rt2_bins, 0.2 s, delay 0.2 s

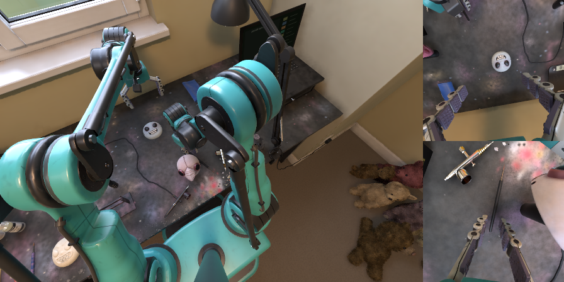R 363 -136 35, -16 -5 -99, -31 95 0, 28. L 590 -69 210, 0 0 -100, 0 100 0, 116. Camera 29 -35 787, 40 -25 -88, -53 -85 0

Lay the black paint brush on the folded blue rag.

0 128 128 124 128 128 128 194 128 128 128 128 128 128 0
